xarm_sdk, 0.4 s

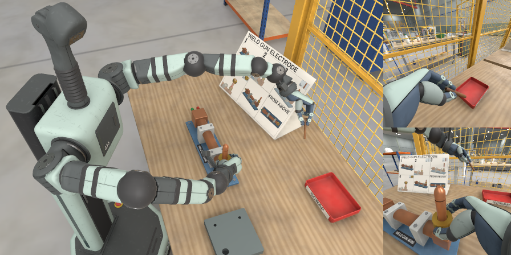R 516 70 977, -41 64 -64, 84 54 -1, 37, tips 12 15 104, 20 65 105, 5 65 105, -9 34 54. L 770 222 1071, 17 -69 -71, -97 -25 1, 0, tips 12 -33 105, 21 -46 106, 5 -41 105, -8 -35 52. Base. Camera 580 -648 1909, -17 66 -73, 97 23 -2
right.set_servo_cartesian([515.8, 70.2, 976.8, -179.2, -49.9, 121.8])
right.set_gripper_position(394)
right.move_thumb(12.2, 14.9, 104.5)
right.move_index(19.9, 64.7, 105.3)
right.move_middle(5.3, 65.1, 105.1)
right.move_ring(-8.6, 33.8, 54.1)
left.set_servo_cartesian([770.2, 222.5, 1071.3, 179.1, -45.0, -74.7])
left.set_gripper_position(0)
left.move_thumb(12.4, -32.6, 104.7)
left.move_index(20.9, -46.2, 106.0)
left.move_middle(5.3, -41.2, 104.7)
left.move_ring(-8.2, -34.7, 51.9)
base.move(0.0, 0.0, 0.0)

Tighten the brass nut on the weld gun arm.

right.set_servo_cartesian([514.8, 69.4, 976.5, -179.7, -49.6, 103.7])
right.set_gripper_position(226)
right.move_thumb(18.2, 59.1, 84.2)
right.move_index(17.1, 38.7, 97.3)
right.move_middle(4.2, 39.5, 95.1)
right.move_ring(-8.6, 33.8, 50.5)
left.set_servo_cartesian([769.6, 222.8, 1071.3, 179.0, -45.0, -74.6])
left.move_thumb(14.6, -37.8, 103.1)
left.move_index(19.5, -41.3, 104.3)
left.move_middle(5.2, -40.4, 104.4)
left.move_ring(-8.2, -34.3, 52.2)
base.move(-0.1, 0.1, 0.0)
